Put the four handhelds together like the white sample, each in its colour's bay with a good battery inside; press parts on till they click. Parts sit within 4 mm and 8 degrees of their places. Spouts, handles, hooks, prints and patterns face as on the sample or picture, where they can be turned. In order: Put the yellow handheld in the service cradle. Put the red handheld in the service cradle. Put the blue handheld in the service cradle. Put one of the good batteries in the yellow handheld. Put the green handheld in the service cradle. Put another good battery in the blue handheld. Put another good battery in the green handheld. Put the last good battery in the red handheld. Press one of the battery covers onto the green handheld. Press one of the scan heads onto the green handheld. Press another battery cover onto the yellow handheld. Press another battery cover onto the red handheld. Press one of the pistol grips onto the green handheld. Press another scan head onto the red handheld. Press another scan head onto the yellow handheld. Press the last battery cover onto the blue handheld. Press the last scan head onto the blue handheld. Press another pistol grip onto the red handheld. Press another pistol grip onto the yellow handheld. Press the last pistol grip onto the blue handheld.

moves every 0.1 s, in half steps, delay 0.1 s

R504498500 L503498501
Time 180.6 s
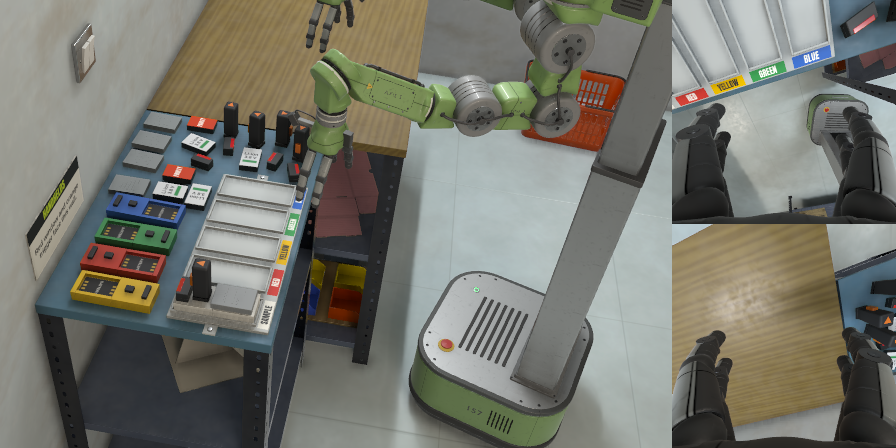C541 R517751710500600500455500411126t518426647i518574647m482574647r482426647e593704706 L516768589500600500545500589126t518574647i518426647m482426647r482574647e589728606

R504492500 L503492501
R504478500e498480501 L503478501e497482499
R503462501e498464501 L503460501e497466499
R505450502e496454501 L503450501e497454499
R505452502e498454501 L504452500e498454501
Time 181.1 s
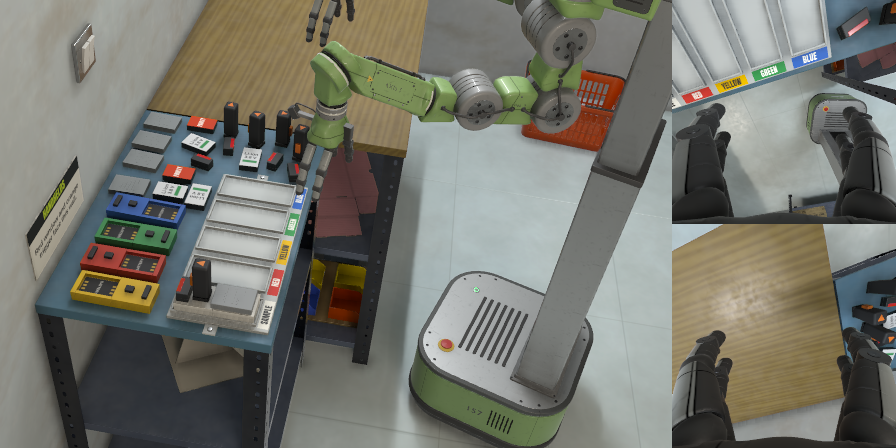C541 R517745710500600500455500411126t518426647i518574647m482574647r482426647e593698706 L516761589500600500545500589126t518574647i518426647m482426647r482574647e588721606

R504460500e498458501 L504460500e498460501
R504478500e498474501 L503476501e498476501
L503492501
hold
hold
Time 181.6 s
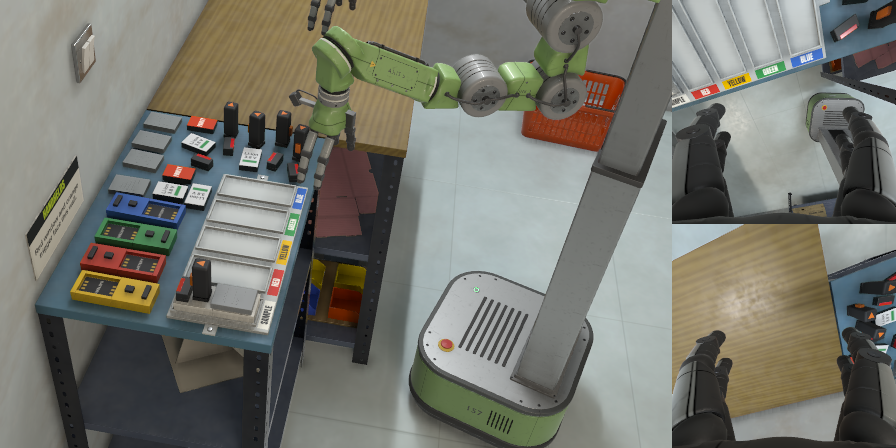C541 R517739710500600500455500411126t518426647i518574647m482574647r482426647e593692706 L516756589500600500545500589126t518574647i518426647m482426647r482574647e589716606

hold
hold
B501502501
B503507503
B507514506
B511521508
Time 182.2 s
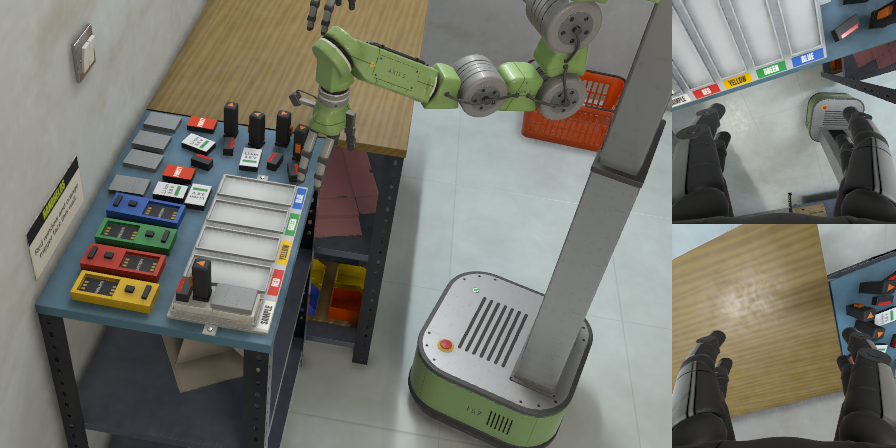C541 R516739708500600500455500411126t518426647i518574647m482574647r482426647e590692704 L516756587500600500545500589126t518574647i518426647m482426647r482574647e587716603

B514527511
B516534513
B519540516
R503498497 B521544518
B523548520
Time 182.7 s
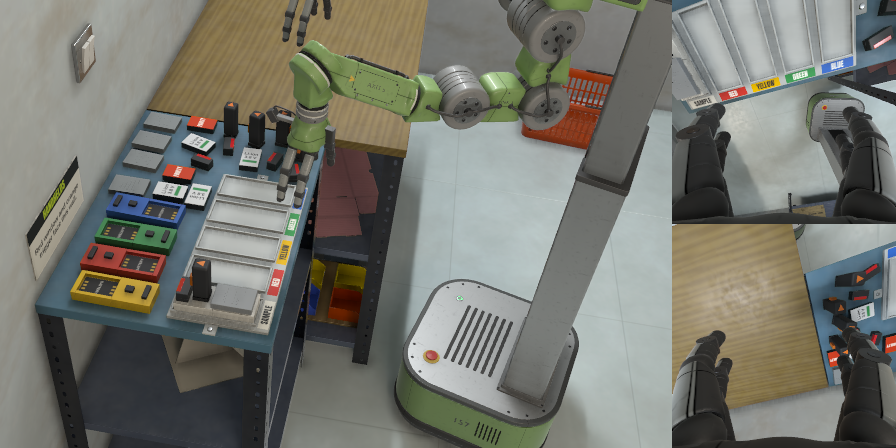C541 R497739690500600500460500409126t518426647i518574647m482574647r482426647e571692687 L503756569500600500541500591126t518574647i518426647m482426647r482574647e573716587

B525552521
B527556523
B528559524
B529561525
B530562525
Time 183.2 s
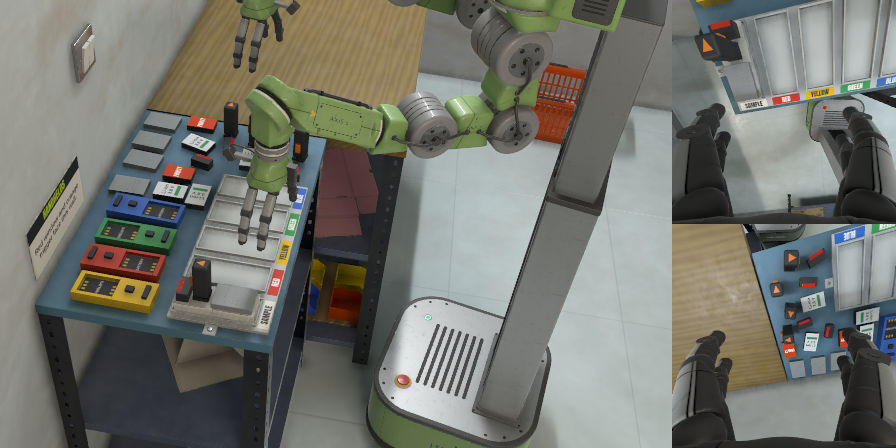C541 R470739656500600500467500406126t518426647i518574647m482574647r482426647e543692659 L486756536500600500533500594126t518574647i518426647m482426647r482574647e553716559

B530562525
B529562525
B528560525
B528558524
B527556523
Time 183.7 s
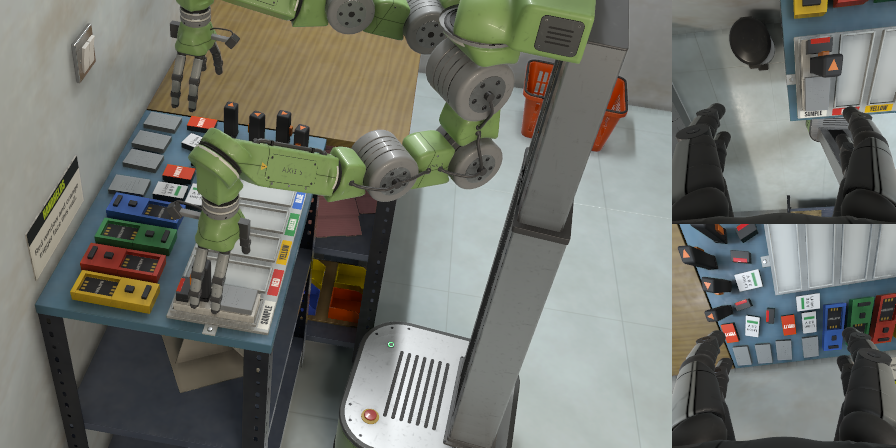C541 R442739616500600500476500403126t518426647i518574647m482574647r482426647e515692626 L469757498500600500524500597126t518574647i518426647m482426647r482574647e534716528

B526553521
B523549520
B521544518
B519539516
B516533513
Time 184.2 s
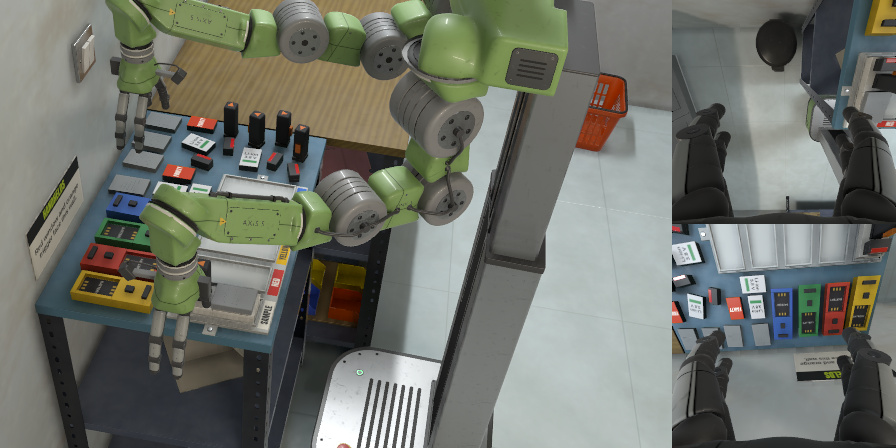C541 R423740581500600500483500401126t518426647i518574647m482574647r482426647e495692599 L458757466500600500517500599126t518574647i518426647m482426647r482574647e522716502

B513527511
B510520508
B507514506
B504507503
hold
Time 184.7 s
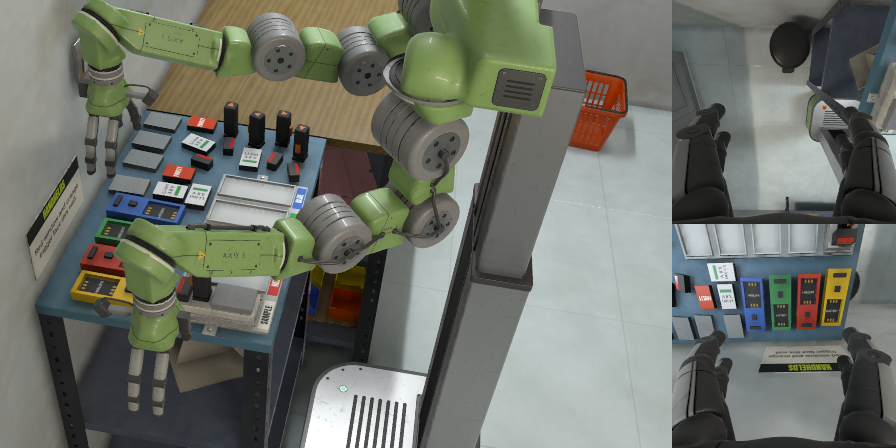C541 R415740566500600500486500401126t518426647i518574647m482574647r482426647e488692587 L454756451500600500514500599126t518574647i518426647m482426647r482574647e517716491

hold
hold
hold
hold
hold
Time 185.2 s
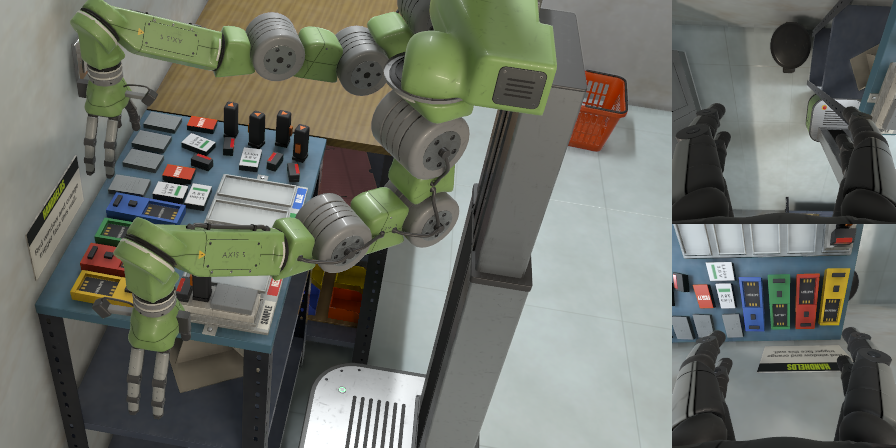C541 R415739567500600500486500401126t518426647i518574647m482574647r482426647e488692587 L454756452500600500514500599126t518574647i518426647m482426647r482574647e517716491

hold
hold
hold
hold
hold
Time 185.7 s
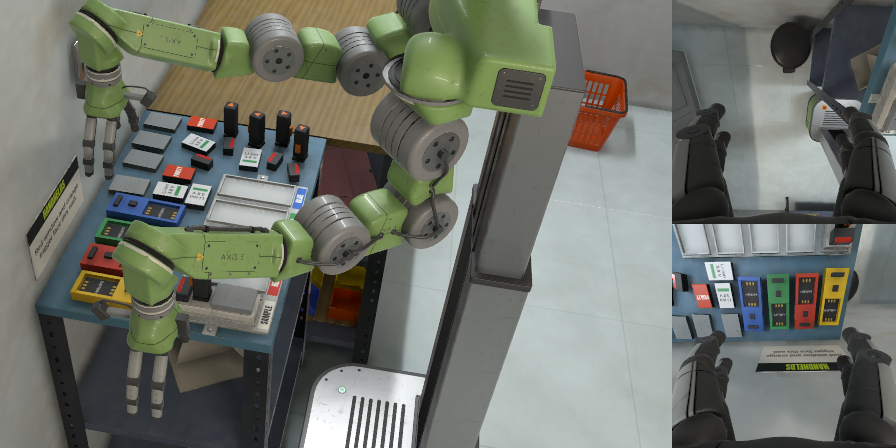C541 R415739566500600500486500401126t518426647i518574647m482574647r482426647e488692587 L454756452500600500514500599126t518574647i518426647m482426647r482574647e517716491

hold
hold
hold
R505498507 L500500506t500497500i500503500m500503500r500497500
R509500516 L500502515t500492500i500509500m500509500r500491500
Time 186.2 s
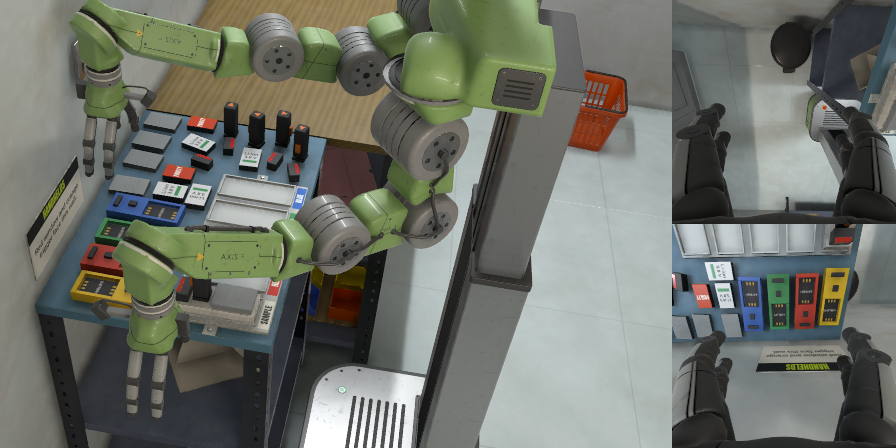C541 R415739566500600500486500401126t518426647i518574647m482574647r482426647e488692587 L454756452500600500514500599126t518574647i518426647m482426647r482574647e517716491

R516504539e502502506 L493510537t500488500i500512500m500512500r500488500e496518512
R525508563 L485518560t500490500i500511500m500511500r500489500e497524520
R535514592e516512524 L475530588t500492500i500511500m500511500r500489500e497526531
R541516613e518504529 L468534608t500494500i500511500m500511500r500489500e497522536
R546518626 L466540619500502500500t500495500i500511500m500511500r500489500
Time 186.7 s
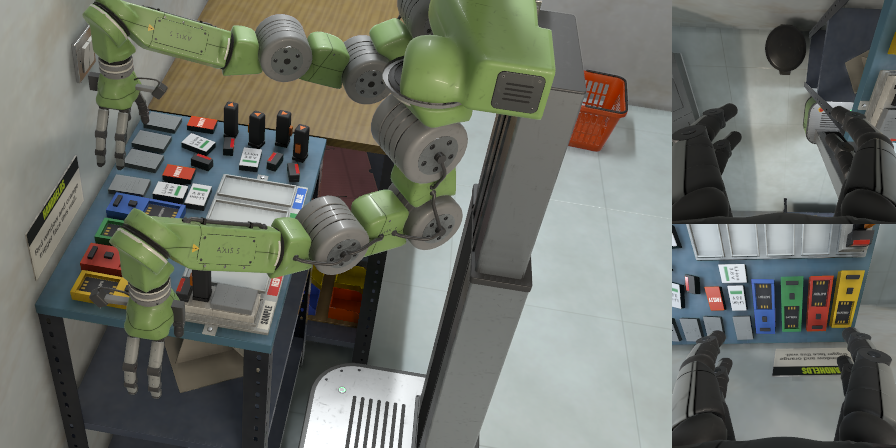C541 R420742581500600500486500401126t518426647i518574647m482574647r482426647e495696597 L449762466500600500514500599100t518559647i518443647m482443647r482557647e517721498

R552520630 L465542622t500494500i500511500m500511500r500489500
R554520629 L463542623t500493500i500510500m500510500r500490500
R555520626 L463542623t500492500i500504500m500504500r500496500
R560522622 L462540621t500491500i500504500m500504500r500496500
R565522623 L462544621t500499500i500501500m500501500r500499500
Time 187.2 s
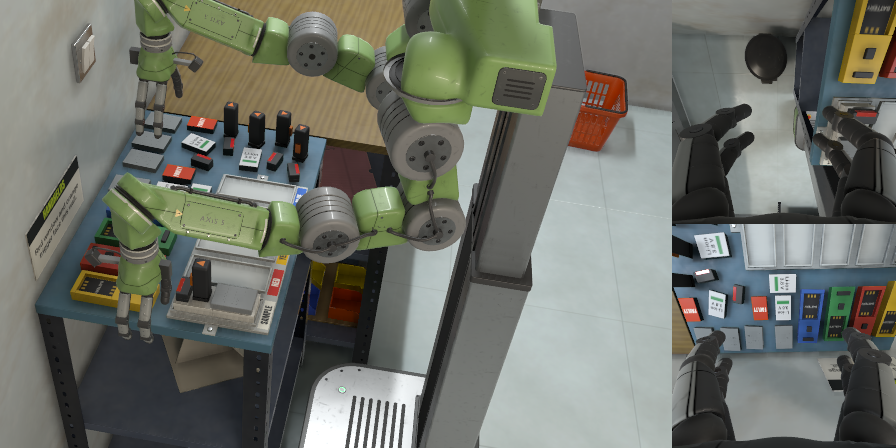C541 R433747614499600499486499401126t518426647i518574647m482574647r482426647e510703612 L439773498501600499515501599076t518548647i518456647m482456647r482544647e514725508

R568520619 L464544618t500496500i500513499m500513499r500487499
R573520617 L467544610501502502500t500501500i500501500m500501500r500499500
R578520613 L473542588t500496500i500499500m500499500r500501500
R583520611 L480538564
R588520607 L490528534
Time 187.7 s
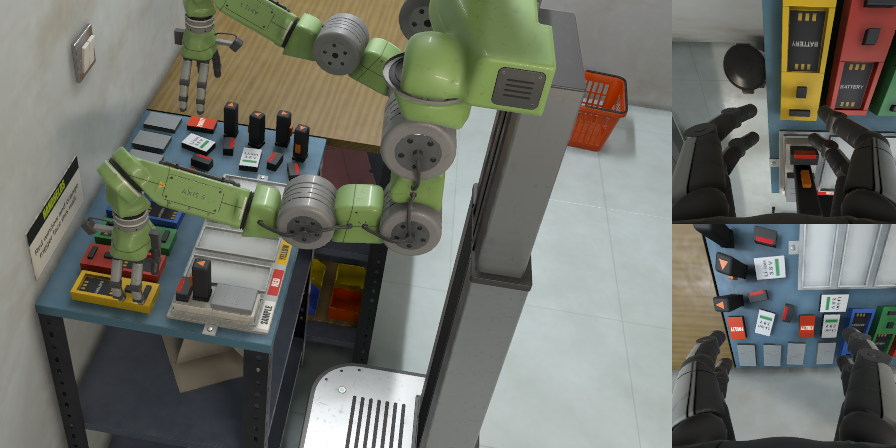C541 R451752644499600499486499401126t518426647i518574647m482574647r482426647e524709621 L430785525501600499516501599068t518544647i518460647m482460647r482540647e506727516

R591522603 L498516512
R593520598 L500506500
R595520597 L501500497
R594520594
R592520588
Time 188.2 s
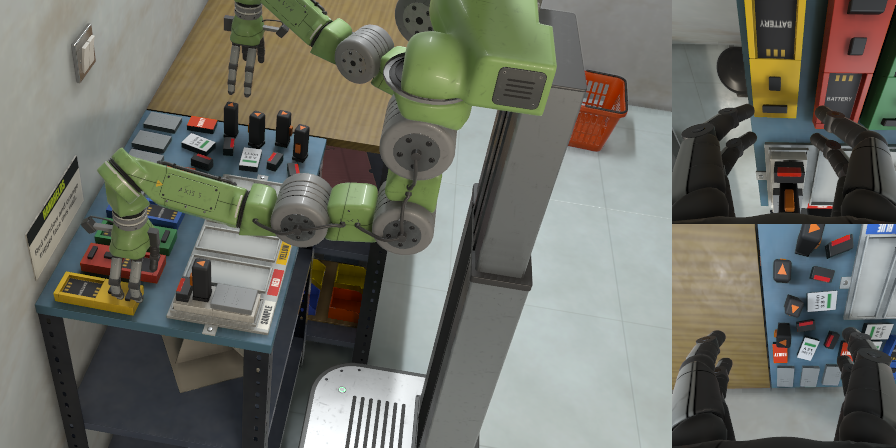C541 R474757670499600499486499401126t518426647i518574647m482574647r482426647e536716627 L430788528500600499515500599068t518542647i518459647m482459647r482541647e506727517

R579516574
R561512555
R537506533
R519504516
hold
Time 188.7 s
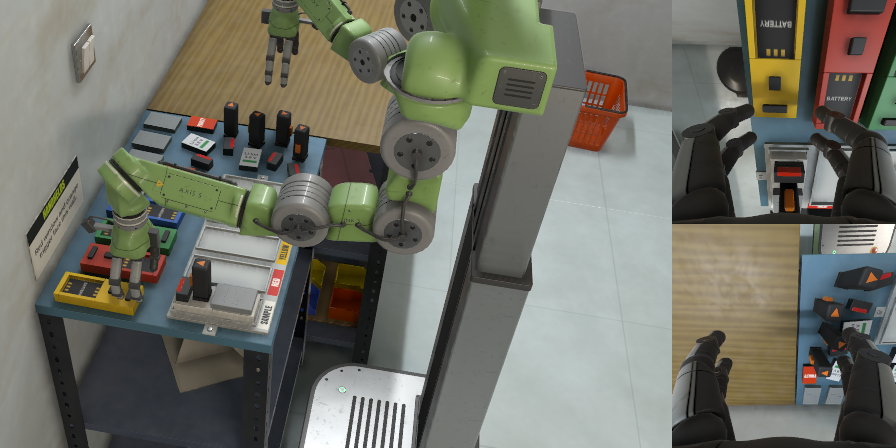C541 R490761686500600500486499401126t518426647i518574647m482574647r482426647e540718631 L429788528500600500515500599068t518542647i518459647m482459647r482541647e506727517

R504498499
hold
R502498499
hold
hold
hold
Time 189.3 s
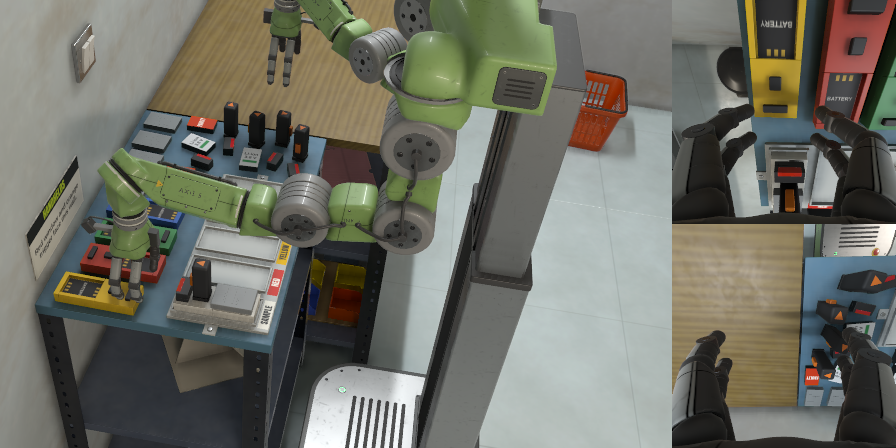C541 R490761686500600500486500401126t518426647i518574647m482574647r482426647e540718631 L429788528500600500515500599068t518542647i518459647m482459647r482541647e506727517

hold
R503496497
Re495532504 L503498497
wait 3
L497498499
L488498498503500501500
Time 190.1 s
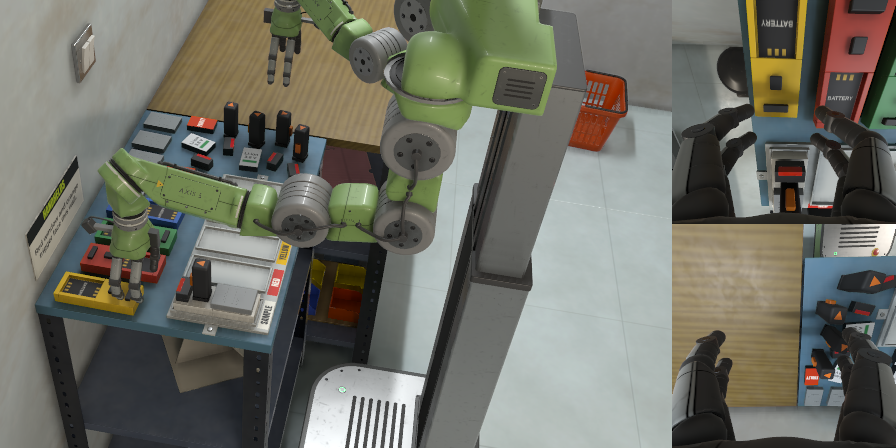C541 R490761686500600500486500401126t518426647i518574647m482574647r482426647e540718630 L429788528500600500515500599068t518542647i518459647m482459647r482541647e506727517

L470492499
L452488500
L435484498
L426488499
L439498499
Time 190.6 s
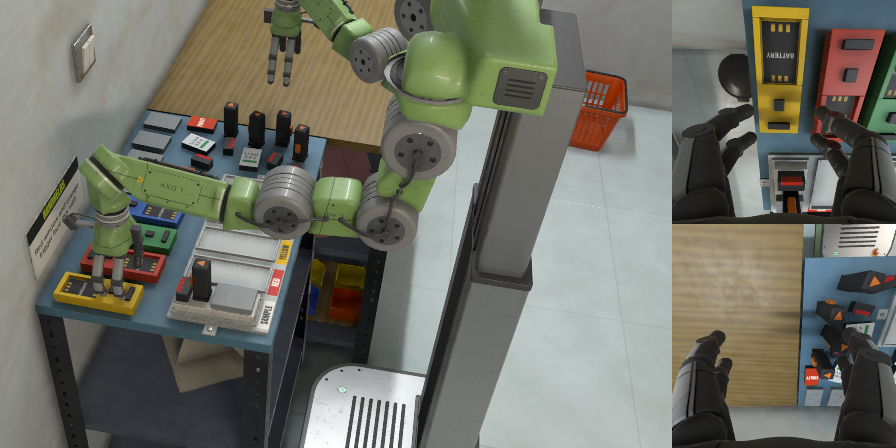C541 R490761686500600500486500401126t518426647i518574647m482574647r482426647e540718630 L418786528500600501515499599068t518542647i518459647m482459647r482541647e492721517

L459508499
L482512499
L496508500
L502506499
hold
